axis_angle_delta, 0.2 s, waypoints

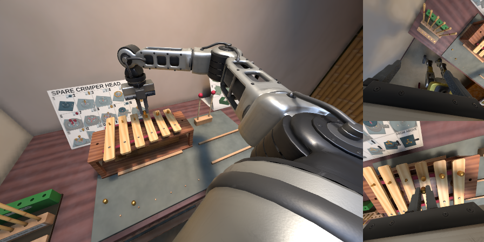R 511 -254 221, -1 0 -100, -38 -93 0, 13. L 371 291 454, 0 0 -100, 0 -100 0, 110. Base. Head -46 40. Camera 99 -61 521, 53 -55 -64, -72 -70 0

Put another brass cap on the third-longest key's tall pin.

right position: 3.1 2.7 -1.2; rotation: 0.02 -1.00 0.06 0.5; gripper: 0.0
left position: 0.0 0.0 0.0; rotation: -0.81 0.59 0.05 0.1
base: 0.0 0.0 0.0
head: 0.1 0.0
